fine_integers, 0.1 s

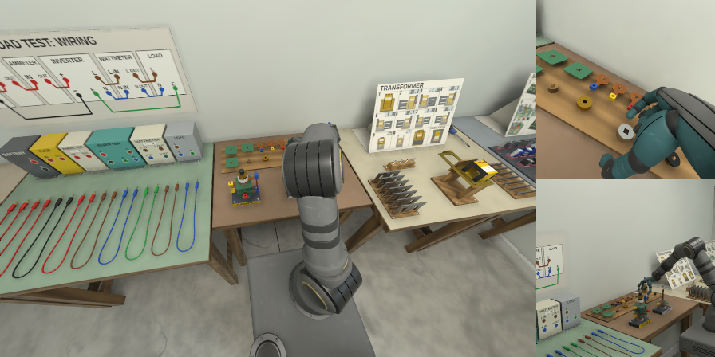R 526 -32 88, 0 39 -92, 100 -3 -1, 36, tips 13 5 100, 13 71 98, 5 37 62. Base. Head -10 52. Camera 14 146 613, 61 -11 -79, -17 -99 0
52552,-3221,8760,-20342,-19669,-3993,3588,1299,539,10034,1293,7109,9764,537,3665,6168,0,0,0,-1733,9087

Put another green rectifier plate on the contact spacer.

56929,2670,8437,-20506,-19525,-4203,3969,1302,344,9727,1297,7549,9786,453,3663,6211,-19,-5,0,-1735,9087
